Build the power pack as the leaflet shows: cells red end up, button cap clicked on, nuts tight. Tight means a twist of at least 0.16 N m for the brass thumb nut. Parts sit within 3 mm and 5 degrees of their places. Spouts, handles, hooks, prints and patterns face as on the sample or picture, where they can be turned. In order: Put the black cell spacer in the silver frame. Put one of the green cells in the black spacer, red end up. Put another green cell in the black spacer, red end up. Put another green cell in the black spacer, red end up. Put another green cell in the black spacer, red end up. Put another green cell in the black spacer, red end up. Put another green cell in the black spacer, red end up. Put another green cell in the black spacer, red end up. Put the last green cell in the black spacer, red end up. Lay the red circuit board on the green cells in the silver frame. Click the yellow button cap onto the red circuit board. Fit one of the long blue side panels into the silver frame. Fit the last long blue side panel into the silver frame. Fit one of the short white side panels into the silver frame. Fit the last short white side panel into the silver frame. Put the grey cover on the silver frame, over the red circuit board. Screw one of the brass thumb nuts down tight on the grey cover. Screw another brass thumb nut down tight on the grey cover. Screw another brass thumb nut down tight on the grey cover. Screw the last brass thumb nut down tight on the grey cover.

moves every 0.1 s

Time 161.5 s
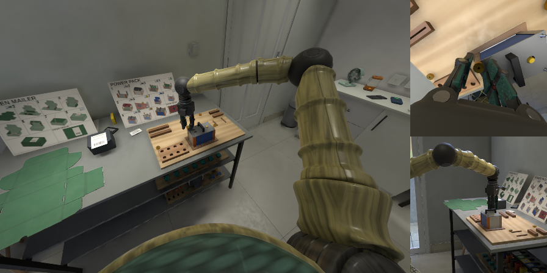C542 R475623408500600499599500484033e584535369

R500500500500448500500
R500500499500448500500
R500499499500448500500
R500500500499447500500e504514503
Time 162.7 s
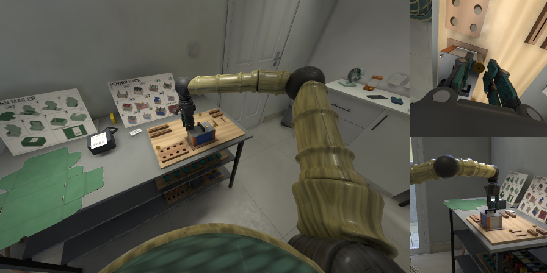C542 R475623408500600499443501582033e588548372

R499499500500447500500
R500500500500447500500e501510502
R500500499500448500500
R499500500500448500500
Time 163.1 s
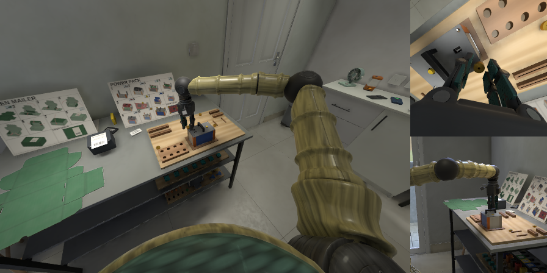C542 R475623408500600499401500517033e588551372

R499500499500448500500
R499500499499447500500
R500500500499447500500e502509501
R500500500500448500500
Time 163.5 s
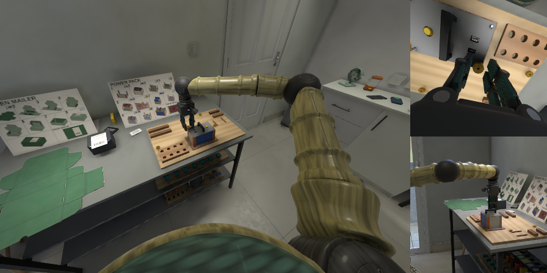C542 R475623408500600499418500443033e589554373

R500500500500451500500
R499499500500469500500
hold
hold
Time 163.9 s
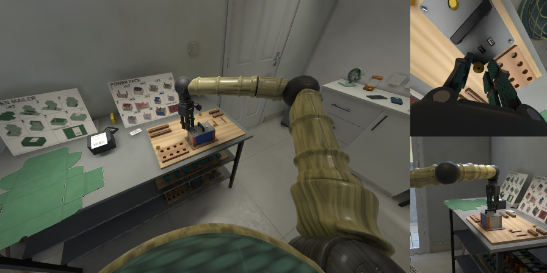C542 R475623408500600499453500412033e589555373

R500500500500500500467
hold
hold
hold
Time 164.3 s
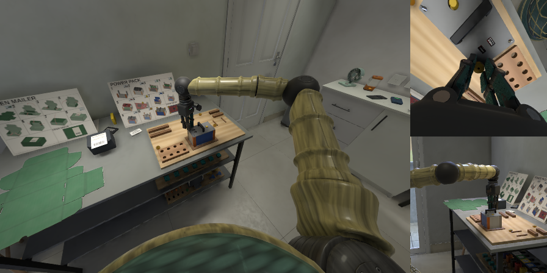C542 R475623408500600499453499412020e589555373

R500500500500504500500
R500500499500522500500
R500499499500541500500e502498499
R500500499500550500500
